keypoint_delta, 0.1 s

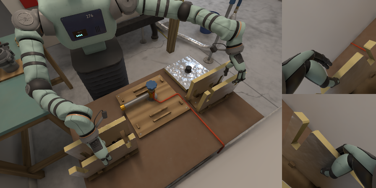R -173 601 136, 0 100 0, 49 0 -87, 17, tips 13 25 105, 19 55 106, 2 55 106. L 377 525 446, 0 100 0, -49 0 87, 36, tips 12 -15 105, 18 -64 106, 4 -64 105. Base. Camera 725, -5 81 58, 100 6 0

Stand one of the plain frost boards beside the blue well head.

R501469500509500487494500513t499502499i499498500m501499499 L500500500502500496498499504t500500500i500500500m500500500
